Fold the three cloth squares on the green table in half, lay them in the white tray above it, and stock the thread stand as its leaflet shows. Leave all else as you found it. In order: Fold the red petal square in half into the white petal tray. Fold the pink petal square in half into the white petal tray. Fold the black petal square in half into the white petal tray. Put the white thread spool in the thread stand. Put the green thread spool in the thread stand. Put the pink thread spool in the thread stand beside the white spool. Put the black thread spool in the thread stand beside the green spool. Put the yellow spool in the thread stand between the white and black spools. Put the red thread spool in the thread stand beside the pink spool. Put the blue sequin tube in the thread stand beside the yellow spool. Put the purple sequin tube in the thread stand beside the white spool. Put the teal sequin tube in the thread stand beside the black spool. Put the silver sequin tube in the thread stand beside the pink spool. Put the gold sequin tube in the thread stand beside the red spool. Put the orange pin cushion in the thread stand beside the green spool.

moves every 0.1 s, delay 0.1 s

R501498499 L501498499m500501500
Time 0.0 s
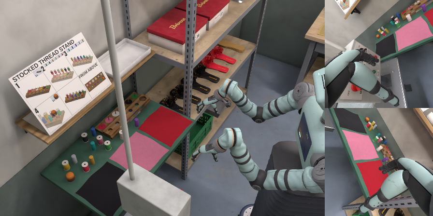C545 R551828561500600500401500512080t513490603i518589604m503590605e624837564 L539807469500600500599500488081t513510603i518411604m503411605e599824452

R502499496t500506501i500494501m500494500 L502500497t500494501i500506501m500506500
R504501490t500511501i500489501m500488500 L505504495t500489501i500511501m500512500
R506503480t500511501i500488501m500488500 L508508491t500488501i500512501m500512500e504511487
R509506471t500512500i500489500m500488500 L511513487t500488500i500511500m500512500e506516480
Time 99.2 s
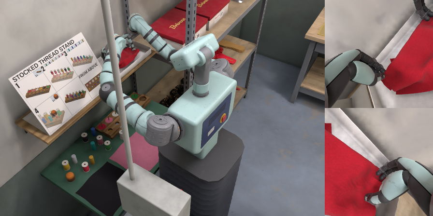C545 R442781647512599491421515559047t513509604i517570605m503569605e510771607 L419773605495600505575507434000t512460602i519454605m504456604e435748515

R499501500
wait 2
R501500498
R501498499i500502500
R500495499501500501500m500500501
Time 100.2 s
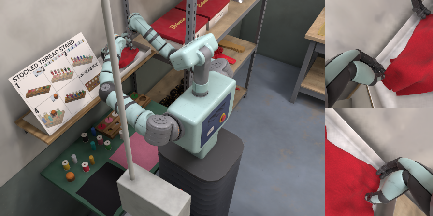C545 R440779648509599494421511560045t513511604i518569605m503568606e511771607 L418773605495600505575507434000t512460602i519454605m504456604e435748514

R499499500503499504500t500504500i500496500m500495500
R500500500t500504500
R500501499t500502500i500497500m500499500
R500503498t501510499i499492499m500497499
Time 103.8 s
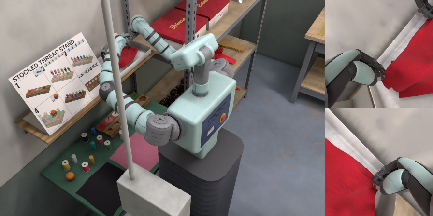C545 R440779649500600500420500560000t513539602i518547605m503546603e514775608 L418771606494600505575508434000t512460602i519454605m504456604e435747515

R501489497501500501500 L499496499501500501500
R501489497502500502500 L499495499501500501500
R502487496503501503500 L499492498502500502500
R502485495503501504500 L500489498503500503500
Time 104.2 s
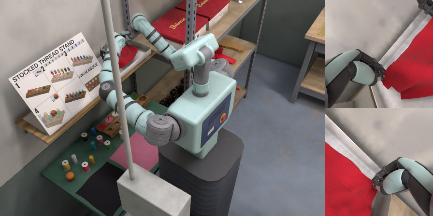C545 R440775649498600502421497561000t513539602i518547605m503546603e513775608 L417770606492599507575510435000t512460602i519454605m504456604e435747515

R502483495504501505500 L500487497504500504500
R503482495505501506500 L500485497504500506500
R503482495505502507500 L500485497505500506500
R502482496505502507500 L500485497505501505500
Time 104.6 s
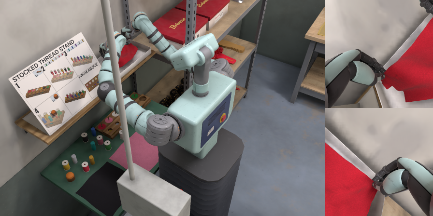C545 R440769648490599508422487562000t513539602i517547604m503546603e514776608 L416765606486598512574518435000t512460602i519454605m504456604e433745513

R502482496506501507500 L500485497504501505500
R502482495506501506500 L500485497505500506500
R502481495505501506500 L500484497505500506500e497495496
R502481495505501507500 L500484497505500505500e496493495
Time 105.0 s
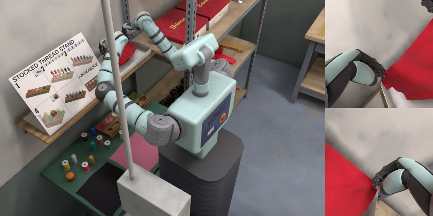C545 R441761647481597517426474562000t513539602i517547604m503545603e515777609 L416759606478596519572529437000t512460602i519454605m504456604e431744511

R502482495505501507500 L500484497505500505500
R503483495505501507500 L500485497504501506500
R502483495505501506500 L499486497504501506500
R502484496505502506500 L500487498505500505500
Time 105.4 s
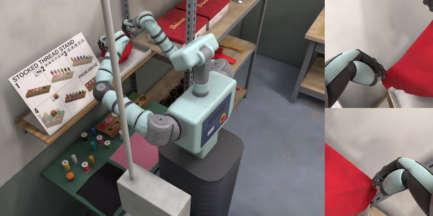C545 R441753645471593525430462560000t513539602i517547604m503545603e516778609 L415752605470592526568540439000t512460602i519454605m504456604e430742509

R501487497504501505500 L500489498504500503500t503483491
R501491497503500503500 L500492498502500502500
hold
hold
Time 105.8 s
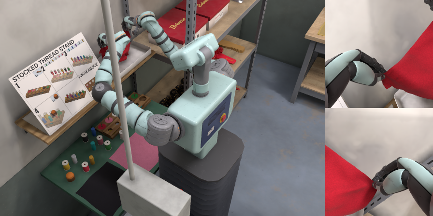C545 R441748645465589531434454559000t513539602i517547604m503545603e517778610 L415748606466589531566546441000t512460602i519455605m504456604e429741507

R501498499
hold
hold
hold
Re494502494
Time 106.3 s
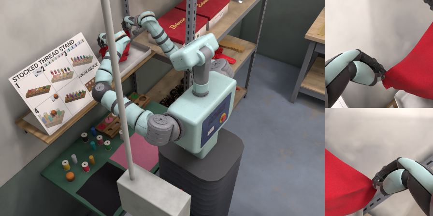C545 R441748645465589531434453559000t513539602i517547604m503545603e517778610 L415748606465589531566547441000t512460602i519455605m504456604e429741507

hold
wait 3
R501498498
hold
hold
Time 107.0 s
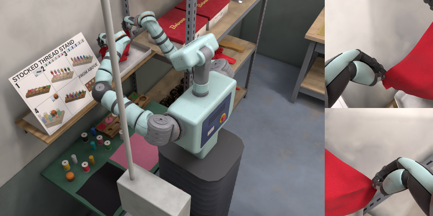C545 R441748645465589531434454559000t513539602i517547604m503545603e515778608 L415748606465589531566547441000t512460602i519455605m504456604e429741507

hold
hold
hold
hold
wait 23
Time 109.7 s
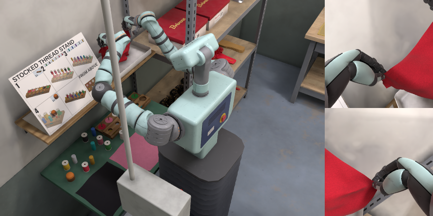C545 R441748645465589531434454559000t513539602i517547604m503545603e515778608 L415748606465589531566547441000t512460602i519455605m504456604e429741507

hold
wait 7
Re494502493
Re488505486
Re489504487
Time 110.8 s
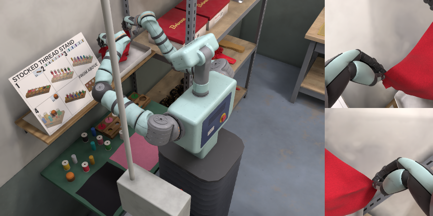C545 R441748645465589531434454559000t513539602i517547604m503545603e513780605 L415748606465589531566547441000t512460602i519455605m504456604e429741507

hold
hold
L501498498
hold
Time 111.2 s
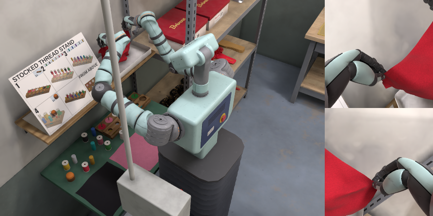C545 R441748645465589531434454559000t513539602i517547604m503545603e511780604 L415748605465589531566547441000t512460602i519455605m504456604e429741507

hold
hold
R500496498501500501500 L500496499501500501500
R500493499502500502500 L500493499502500502500
R499488499503500503500 L499489499503500503500
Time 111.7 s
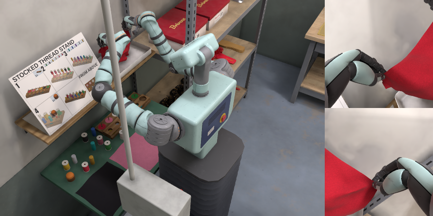C545 R441747645465588532434452558000t513539602i517547604m503545603e512780604 L415747606465588532565548441000t512460602i519455605m504456604e429741507

R498484499503500505500 L499486499504500505500
R498483500504500505500 L498484499504500506500
R498482500505500505500 L498483500504500505500
R498481500505500506500 L498482500505500505500
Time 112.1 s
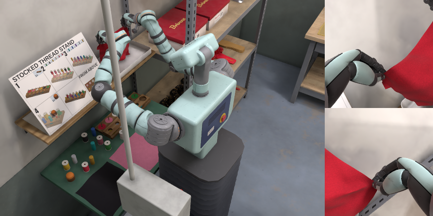C545 R440742646460584536437446556000t513539602i517547604m503545603e512778605 L413742606459584536562554444000t512460602i519455605m504456604e429740507

R498481500505500506500 L498482500505500506500
R498482500505500506500 L498483500505500506500
R497482500504500506500 L497483500505500505500
R497483499504500505500 L498484499505500505500
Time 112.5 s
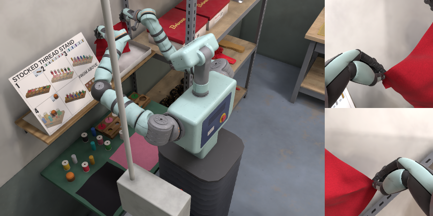C545 R438734646453578542442437552000t513539602i517547604m503545603e512776606 L412735607453578542558563448000t512460602i519455605m504456604e429738506

R498484499504500505500 L498485499504500505500
R499487499504500504500 L498488499503500504500
R500491499 L499491499502500503500
R500495499501500501500
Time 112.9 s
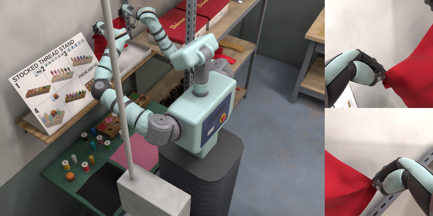C545 R437728647448572546446430548000t513539602i517547604m503545603e512774607 L411729608448572546553570452000t512460602i519455605m504456604e429736506

L501498498501500500500
hold
hold
hold
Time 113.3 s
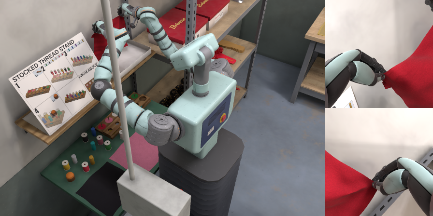C545 R437727647448571547447430547000t513539602i517547604m503545603e512773607 L410728608447571547553571453000t512460602i519455605m504456604e429736506

hold
hold
hold
hold
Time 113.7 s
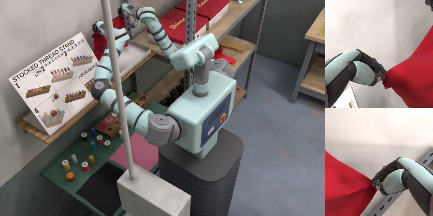C545 R437727647448571547447430547000t513539602i517547604m503545603e512773607 L410728608447571547553571453000t512460602i519455605m504456604e429736506

hold
hold
hold
hold
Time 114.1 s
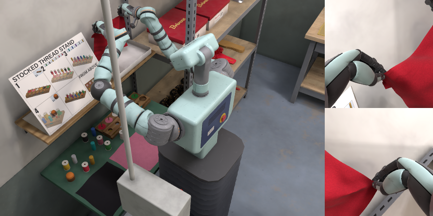C545 R437727647448571547447430547000t513539602i517547604m503545603e512773607 L410728608447571547553571453000t512460602i519455605m504456604e429736506

R501500499499500499500 L501500499499500499500
R501502499 L501502499498500498500
R501505499498500497500 L500505499497500497500e501498500
R501507500496500495500 L500507500496500496500
R501508500495500494500 L500509500496500494500
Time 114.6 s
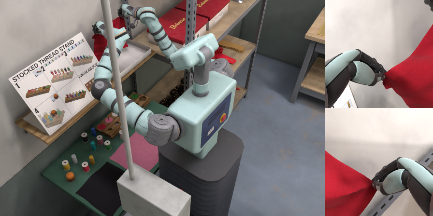C545 R437729647450573545445432549000t513539602i517547604m503545603e512774607 L410730608449573545554568451000t512460602i519455605m504456604e429736506

R501510500495500494500 L501510499495500494500
R502509499495500494500 L502509498495500494500
R504507497495500494500 L504508497495500494500
R506506495495500494500 L506507495495500494500
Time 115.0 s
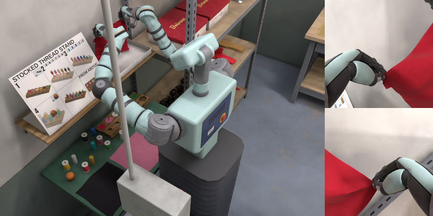C545 R437734648456581539439441554000t513539602i517547604m503545603e511772606 L411735608456581539560559446000t512460602i519455605m504456604e430736508

R507505495495500494500 L507506494495500494500
R507505495495500494500 L507506494495500494500
R506505495495500494500 L507506495495500494500
R505503496496500496500 L505504496496500496500
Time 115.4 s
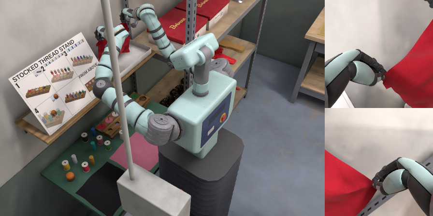C545 R440738646464587532435451558000t513539602i517547604m503545603e509772605 L413739606464587533565549442000t512460602i519455605m504456605e431736508

R504501497498500497500 L503501497498500498500
R502499497 L502500498499500499500
hold
hold
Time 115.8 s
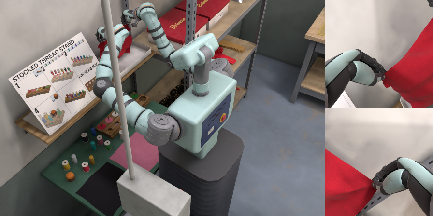C545 R441739645468590529432457560000t513539602i517547604m503545603e508771604 L415740606467590529567544440000t512460602i519455605m504456605e431736509

L501498498
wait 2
R501497498 L501497498500500499500
R502494498499501499500 L501495497499500498500
R503491498497501497500 L502492496498500498500
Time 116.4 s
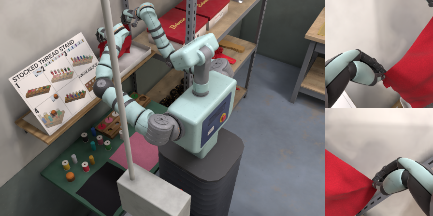C545 R441739645468590529432457560000t513539602i517547604m503545603e507771604 L415740605468590529567543439000t512460602i519455605m504456605e431736509

R504488497497500496500 L503489496497500497500
R504486497497500496500 L503487496496500496500
R504486497496500496500 L504487496496500496500
R504486497496500496500 L504487496497500496500
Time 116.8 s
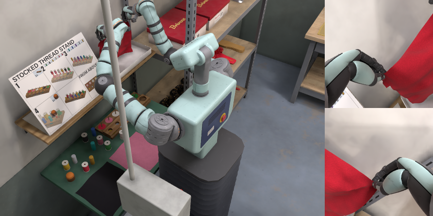C545 R443734645473593524431464562000t513539602i517547604m503545603e505765603 L416736604473593524569536437000t512460602i519455605m504456605e433733510

R504487497497500496500 L503488496497500496500
R504490498498500497500 L502491496498500497500
R502493498499500498500 L502494497498500498500
R501495498
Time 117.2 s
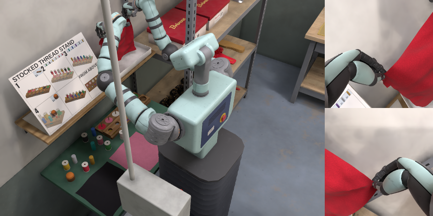C545 R444730644478596519429471564000t513539602i517547604m503545603e503758601 L417732603478595520571530436000t512460602i519455605m504456605e436729512

hold
hold
hold
hold
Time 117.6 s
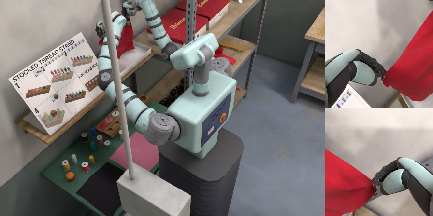C545 R444729644478596519429471564000t513539602i517547604m503545603e502757601 L417732603478596519571529436000t512460602i519455605m504456605e436729512

hold
hold
hold
hold
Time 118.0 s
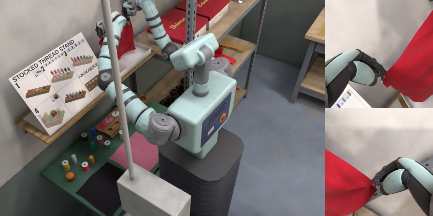C545 R444729644478596519429471564000t513539602i517547604m503545603e502757601 L417732603478596519571529436000t512460602i519455605m504456605e436729512

hold
hold
hold
hold
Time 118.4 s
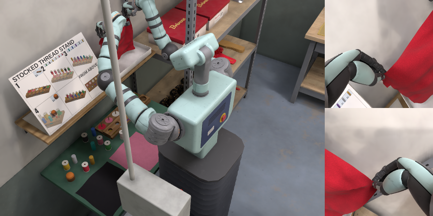C545 R444729644478596519429471564000t513539602i517547604m503545603e502757601 L417732603478596519571529436000t512460602i519455605m504456605e436729512

hold
hold
R503500497 L503499497501500500500
R506501495501500501500 L505500495501500501500
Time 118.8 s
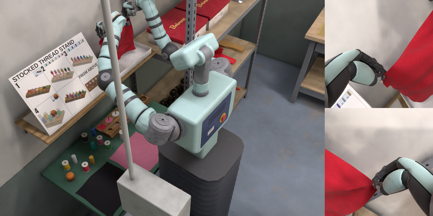C545 R444729644478596520429471564000t513539602i517547604m503545603e502757601 L417732603478596519571529436000t512460602i519455605m504456605e436729512

R509502492502501502500 L509503492502500502500
R511504490502501503500 L512504490502501503500
R513505489503500503500 L513504488503501503500e490504489
R514505489503501503500 L514505488503501503500
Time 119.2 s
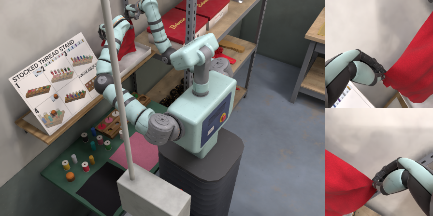C545 R448732641475594522430466563000t513539602i517547604m503545603e502762600 L421734600475594523569534436000t512460602i519455605m504456605e433731509

R515504488503501503500e503517499 L515504489502501503500
R515502489503500503500t502515492e506514503 L515501489502500503500
R516501490502500502500e508514504 L516501489503500503500
R516500490502500502500e506511502 L516500489503500503500
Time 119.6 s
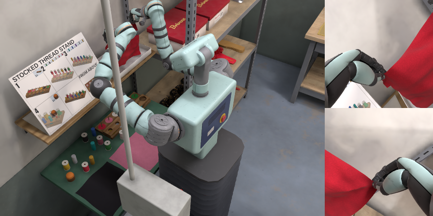C545 R454734637471592527433460562000t513539602i517547604m503545603e503770599 L427736596470592527567540437000t512460602i519455605m504456605e429732505

R516500489502500503500e506511502 L515500489502500502500
R516501489502500503500e507512504 L515501489502500502500
R515500489503500503500e506510502 L516500489503500503500
R515499489503500503500e506509502 L516500489503500503500
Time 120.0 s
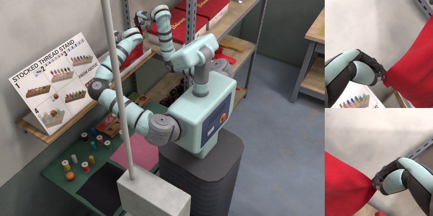C545 R461735633467589531435454560000t513539602i517547604m503545603e506776600 L433736591467589531565546439000t512460602i519455605m504456605e427732502

R516499489502500503500e507508503 L516500489502500503500
R516500489502500502500e504509501 L516500489502500503500
R514498490502500502500e501506498 L514497491502500503500
R511494492503500503500e499503497 L510494492502500503500
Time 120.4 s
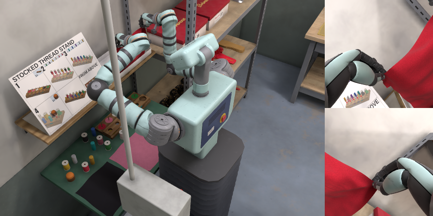C545 R467735628463586535437449558000t513539602i517547604m503545603e508780600 L439737587462586535562551441000t512460602i519455605m504456605e427732501

R507488494503500503500e499497500 L506489494503500503500
R503485496502500502500 L504486496503500502500
R501483498502500502500 L502483498502500502500
R501484499502500503500 L501484499502500502500
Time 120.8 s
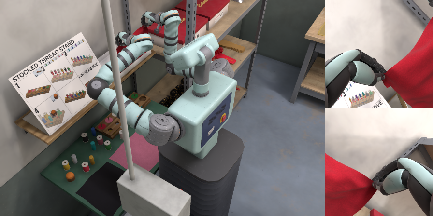C545 R469730627459583538439445556000t513539602i517547604m503545603e507779600 L442732586459583538560556443000t512460602i519455605m504456604e427729500

R502487499502500502500 L501488499502500502500
R502492498501500501500 L502491498
R501495498
L501497498
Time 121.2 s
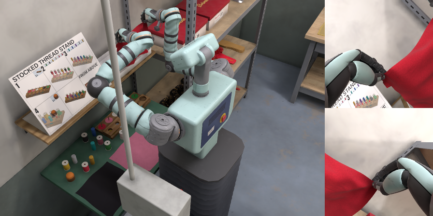C545 R469726627457581539440442555000t513539602i517547604m503545603e506775601 L442728586457581540559558444000t512460602i519455605m504456604e428727500

hold
hold
L501499499500500501500
hold
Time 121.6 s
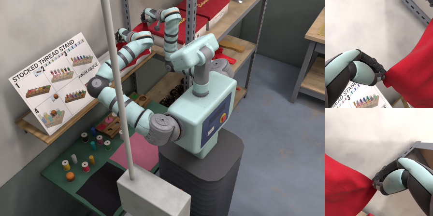C545 R469726627457581539440442555000t513539602i517547604m503545603e506775601 L442728586457581540559558444000t512460602i519455605m504456604e428727500

hold
hold
hold
hold
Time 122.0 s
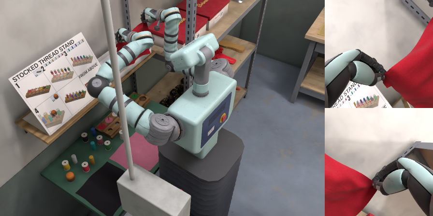C545 R469726627457581539440442555000t513539602i517547604m503545603e506775601 L442728586457581540559559444000t512460602i519455605m504456604e428727500

hold
hold
hold
hold
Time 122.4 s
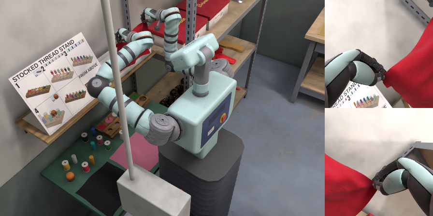C545 R469726627457581539440442555000t513539602i517547604m503545603e506775601 L442728586457581540559559444000t512460602i519455605m504456604e428727500

hold
hold
hold
hold
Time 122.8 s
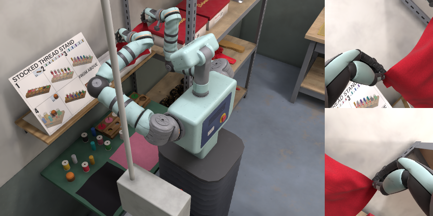C545 R469726627457581539440442555000t513539602i517547604m503545603e506775601 L442728586457581540559559444000t512460602i519455605m504456604e428727500

hold
hold
hold
hold
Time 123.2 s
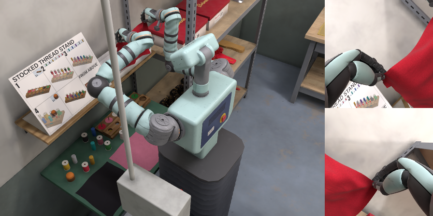C545 R469726627457581539440442555000t513539602i517547604m503545603e506775601 L442728586457581540559559444000t512460602i519455605m504456604e428727500

hold
hold
R498498500 L498498500
R495498503 L495498503500500499500
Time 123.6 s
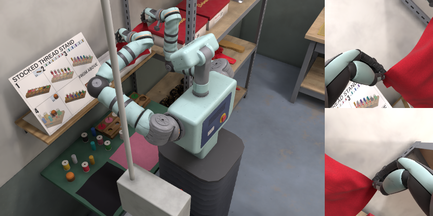C545 R469725627457581539440442555000t513539602i517547604m503545603e506775601 L442728586457581540559559444000t512460602i519455605m504456604e428727500

R491498507499500499500 L490498507499500498500
R487498510498500498500 L486498510498499498500
R484498511498499498500 L483498511498499498500
R482498511498499498500 L483498512499500498500
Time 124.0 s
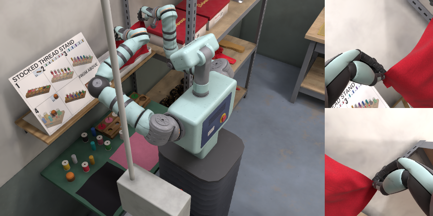C545 R464725631459583538439444556000t513539602i517547604m503545603e508773604 L436727590459583537561556444000t512460602i519455605m504456604e428728501

R482498512498500498500 L483498512499500498500
R483498512499499498500 L482498511498499498500
R483497511499499498500 L482498511498499498500
R483498511498499498500 L483498512499500498500
